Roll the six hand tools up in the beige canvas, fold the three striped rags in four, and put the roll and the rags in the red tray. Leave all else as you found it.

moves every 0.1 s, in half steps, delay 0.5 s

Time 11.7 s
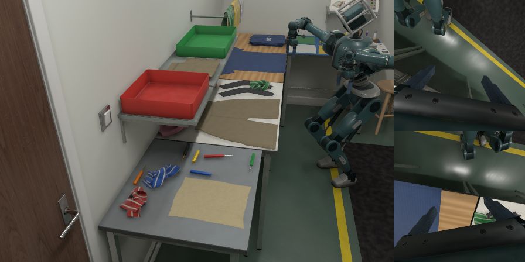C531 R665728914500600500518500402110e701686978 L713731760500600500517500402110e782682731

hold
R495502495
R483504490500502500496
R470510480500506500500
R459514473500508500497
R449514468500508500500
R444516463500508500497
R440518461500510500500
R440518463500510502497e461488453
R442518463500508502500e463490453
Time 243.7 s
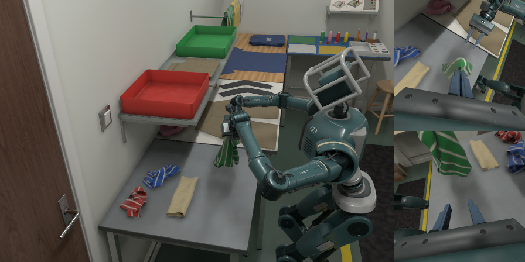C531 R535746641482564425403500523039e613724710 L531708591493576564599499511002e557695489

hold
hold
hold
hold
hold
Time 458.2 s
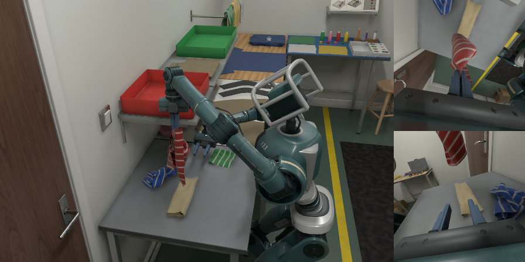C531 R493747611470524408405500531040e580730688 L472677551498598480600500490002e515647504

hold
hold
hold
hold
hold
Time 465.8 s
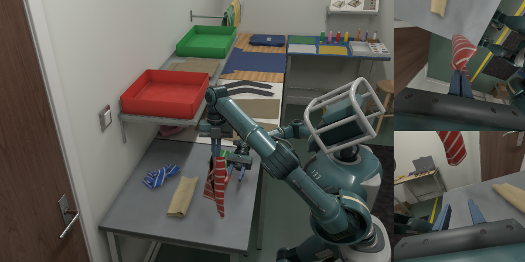C531 R531747564469524408405500532040e618730640 L510677504498598480599500490002e552647457

L503504506505464505500
L503504506507464505500
L501504508507464505500
L501504506505464505500
L503504508505464505500
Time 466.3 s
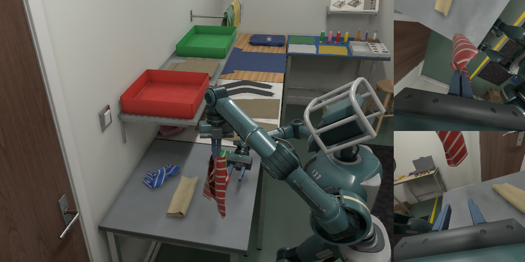C531 R531747564469524408405500532040e618730640 L510678505499598482600501505002e552647457

L503504506507464505500e513490493
L501506506507464505500
L501504506507464505500
L501504506505464505500
L499504506505464505500
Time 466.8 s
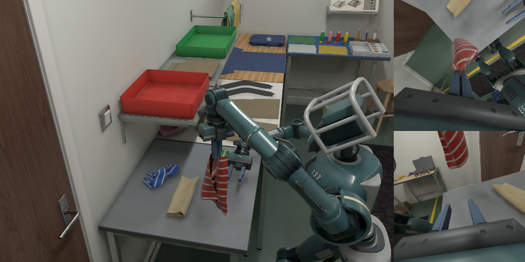C531 R531747564469524408405500532040e618730640 L511679507500599488592505538002e553646455

L501504506507464505500
L501504506507464507500
L501504506505464507500
L501504506505464505500
L501506506508464503500
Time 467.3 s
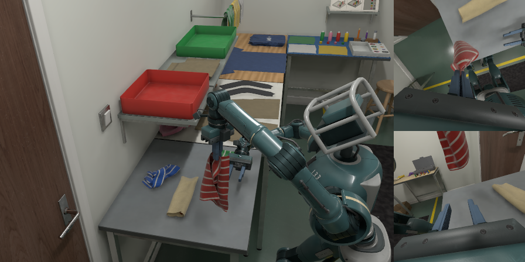C531 R531747564469524408405500532040e618730640 L511680508498600494573505568002e556644453

L501506506508464503500e499502492
L503506508506464501500
L503506510506464499500
L503506508506464499500e498500498
L503506506506464499500e493504493
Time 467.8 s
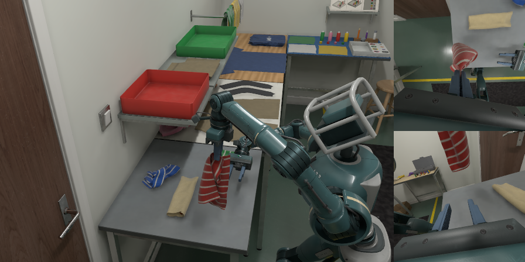C531 R531747564469524408405500532040e618730640 L512681510494600498546504589002e558643452

L503506506506464499500
L503506508506464497500
L505506509506464499500e498502496
L503506508506464499500e493506491
L501506508506464499500
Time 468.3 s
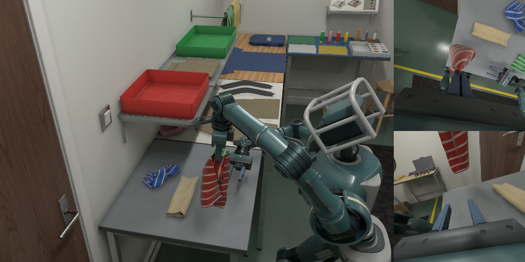C531 R531747564469524408405500532040e618730640 L512683512493600503513498599002e558643451

L503506508506464499500
L505506509506464499500e500500496
L503506508506464499500e493506493
L501506508506464499500
L503506508508462499500
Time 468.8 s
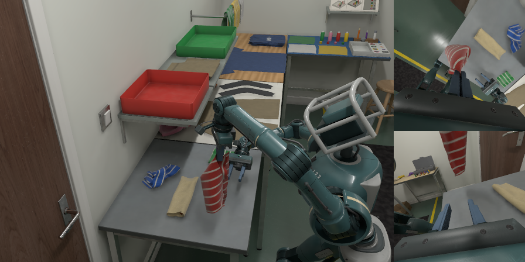C531 R531747564469524408405500532040e618730640 L513685514493600506478492597002e557643449

L505504509508462499500e502498496
L503504506506466497500e495506495
L501506506504472496500
L502504504504478498500
L502502504502484500500
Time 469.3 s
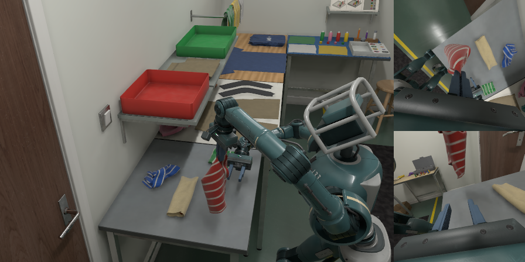C531 R531747564469524408405500532040e618730640 L514687517492599509446488583002e557643448

hold
L500500500500498500500
hold
L500500500
hold
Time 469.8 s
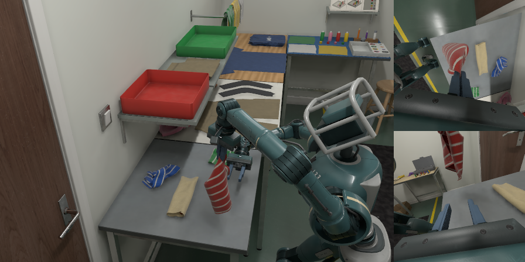C531 R531747564469524408405500532040e618730640 L515688519490599512424485563002e558643448

hold
hold
L498502502
hold
L500500500
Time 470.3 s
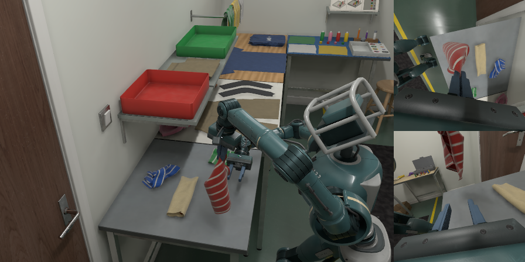C531 R531747564469524408405500532040e618730640 L515688519490599512422484560002e558643448

hold
hold
hold
hold
hold
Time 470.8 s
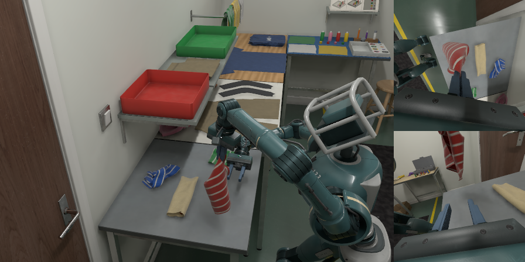C531 R531747564469524408405500532040e618730640 L515688519490599512422484561002e558643448

hold
hold
hold
hold
hold
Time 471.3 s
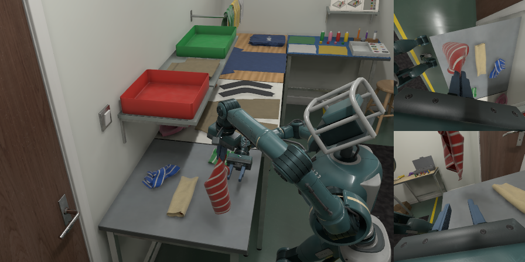C531 R531747564469524408405500532040e618730640 L515688519490599512422484561002e558643448

R497500490500502500500
R495498477498506500500
R492498467498510502500
R489500458498512502500
R488500450498512502500
R486498446498514502500
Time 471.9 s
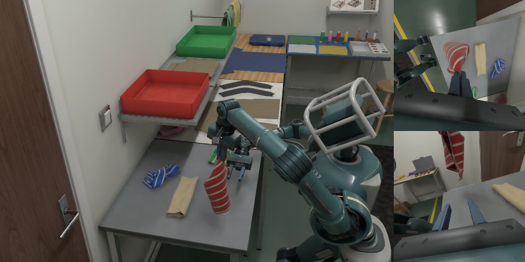C531 R531747564469524408405500532040e618730640 L515688519490599512422484561002e558643448

R484498444498516500500
R484498444498516500500
R486498448498514502500
R489498454498512502500
R492500465498510500500
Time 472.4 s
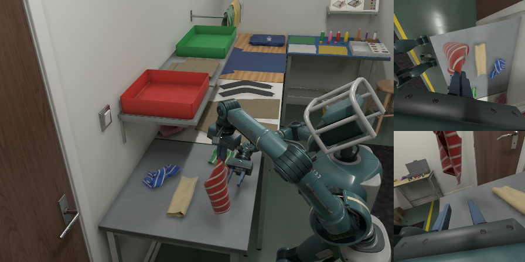C531 R528747555461522411408500540040e616732639 L515688519490599512422484561002e558643448

R495500477498506500500
R497500488
R500500496500502500500
hold
hold
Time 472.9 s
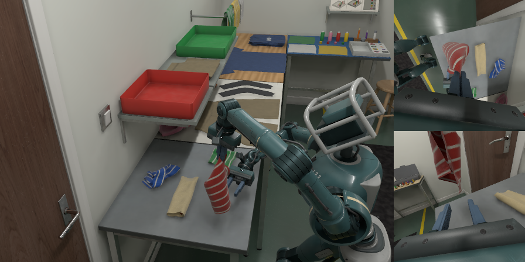C531 R524746540449520417415500552040e606730637 L515688519490599512422484561002e558643448

R496500498
R493500493500500500497
R489498487500498500497
R486498484
R484498482
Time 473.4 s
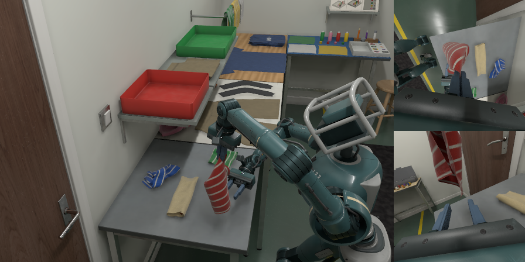C531 R523746537446519418417500555040e602726637 L515688519490599512422484561002e558643448

R482498482
R482498480
R482500478500500500495
R484502478
R484502478
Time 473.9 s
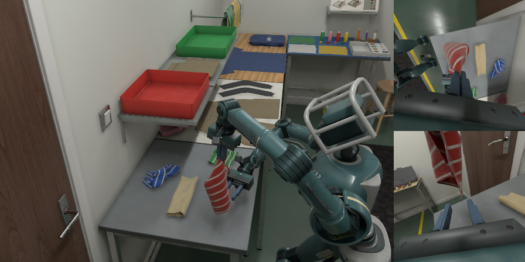C531 R521746534446519418416500555037e599725636 L515688519490599512422484561002e558643448

R486502480
R488502482
R491502487
R495502491500500500497
R496500496500500500500
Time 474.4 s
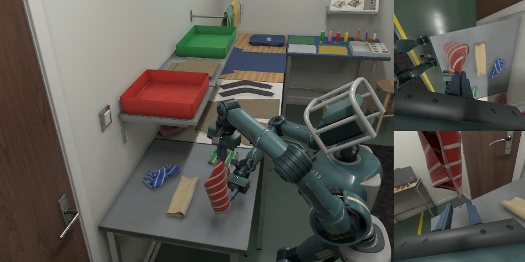C531 R516746528446519418416500554032e589720632 L515688519490599512422484561002e558643448

hold
hold
hold
hold
hold
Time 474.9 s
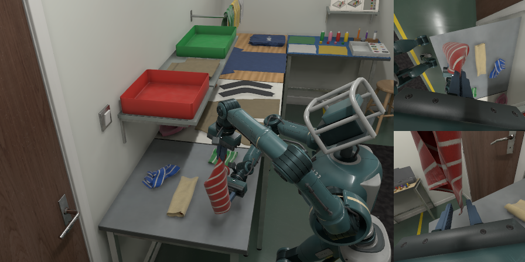C531 R513746524446519418416500554029e584716629 L515688519490599512422484561002e558643448

R500500500500500500471
hold
hold
hold
hold
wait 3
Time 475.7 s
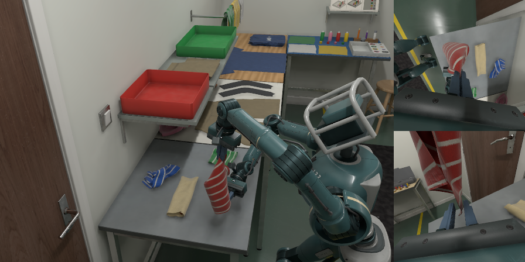C531 R513746524446519418416500555016e583716629 L515688519490599512422484561002e558643448

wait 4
R503494506504498496500 L498500498500506500500
R504488515511498493500 L497502494498512500500
R505480523517496492500 L497504488496520502500
R507474529521494488500 L496504483494526501500
R510470535524494485500 L494504481494532501500
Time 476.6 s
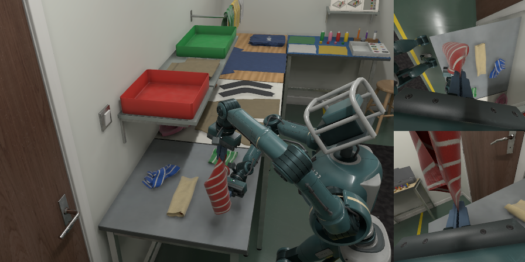C531 R513746524446519418416500555002e583716629 L515688519490599512422484561002e558643448

R512466540528494485500 L494504479494536501500
R514464540528492485500 L494506479492536501500
R512464540528492483500 L494506479492536501500
R510462539528492483500 L494506481494536501500
R510462535530492485500e511448491 L494508479494536501500
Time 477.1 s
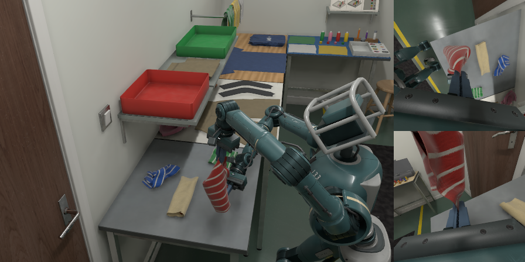C531 R515742528450532419415499552002e585703630 L514689517491599511432486572002e557644447

R509460529530494485500e504442482 L494512483494536503500
R507458525530494485500 L495516487494536503500
R505456523530494487500 L497520490494536501500
R505454523530494487500 L497520492494538501500
R506454521530494487500 L497518492496536504500
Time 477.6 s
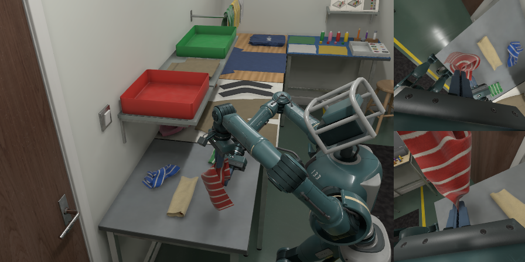C531 R518732540462558428411500546002e590687632 L512690511493599507460491591002e553648443

R506454521530496487500 L497520490496536502500
R505454523530496487500 L495520489496536502500
R505454523530494487500 L497520492496536504510
R504456519527494489500 L497522492498538504505
R505458513525496493500 L499522494500536504505e496510481
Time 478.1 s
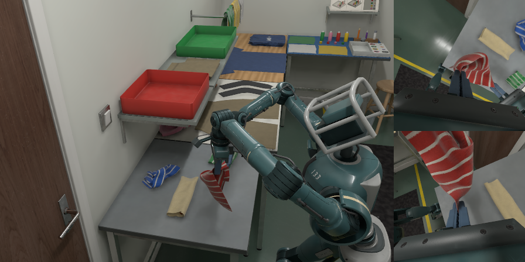C531 R520720547475580446409500541002e590673626 L511695508493600504495496600002e551651440

R503464510523498495500 L498524496503536506500e498512480
R501468508521498496500e498470464 L498524496503536506509
R501468506518498498500 L498524496505536507500
R502466504518498500500 L498522498505536507508
R501468506518498500500 L500524498505534507500
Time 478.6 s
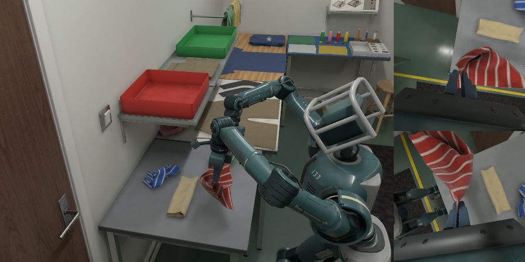C531 R522707553487594469407500537002e587662616 L510700505491600503530500595005e548655436

R499470506516498498500 L500524496507534509504
R500474504514498498500 L499524494513532510500
R500476502512498499500 L497526492517530510500
R500480502510500501500 L497528488519528510500
R500484504508500501500 L497528488523526513504
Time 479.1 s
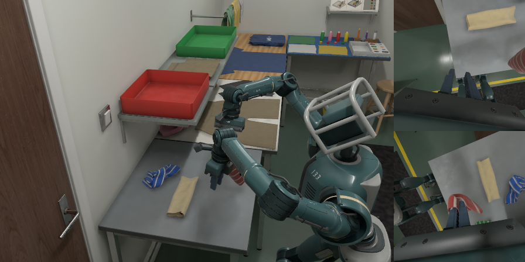C531 R522697555491599487406496535002e587654606 L510707504487599510561500579028e547660430

R502486502508500501500 L497526488525524513500
R502486502508500501500 L500526486523526511500
R500484502508500501500 L500526486523526511500
R500486502506498501500 L500526486525524513504
R500486502506498501500 L500526486525526513500
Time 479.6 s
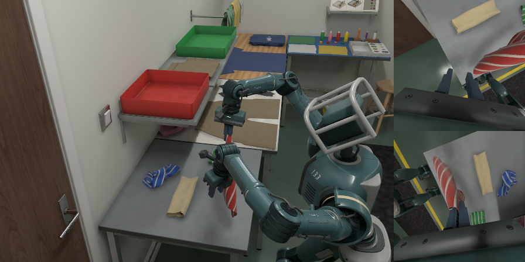C531 R522690556492600500406492533002e586650599 L510714502484595527582498558032e547669418

R500486502508500501500 L501526490523526511500
R500488502508500499500 L502526498525524509500
R500490502 L505524507529522507500
R500492500504500500500 L506524517530520503500
R500494500 L507522525530518501500
